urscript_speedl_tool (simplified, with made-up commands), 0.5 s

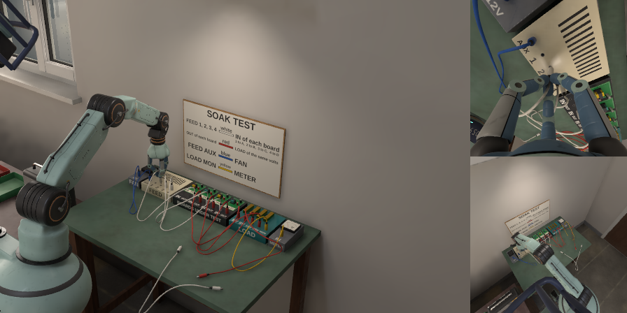R -291 1032 1869, 0 100 1, 100 0 -10, 1, tips 0 -7 147, 10 6 148, -7 3 146. Base. Camera 1131, 1 45 89, 100 -3 0

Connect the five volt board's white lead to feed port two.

speedl(in_tool([-0.005, -0.001, 0.005, 0.00, 0.00, 0.00]), a=5)
rq_move(255)
set_thumb([0.000, 0.000, 0.000])
set_index([0.000, 0.000, 0.000])
set_middle([0.000, 0.000, 0.000])
set_base([0.000, 0.000, 0.000])
